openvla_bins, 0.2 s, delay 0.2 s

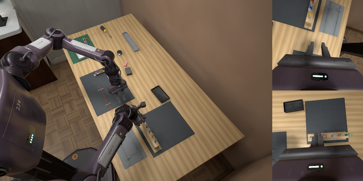R 44 158 1029, 50 24 83, 48 71 -51, 1. L -90 60 1103, 24 86 45, -79 44 -42, 26. Base. Camera 1905, -5 -55 -83

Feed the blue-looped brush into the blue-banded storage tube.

127 131 132 128 128 128 46 128 128 128 128 128 128 60 128 128 128
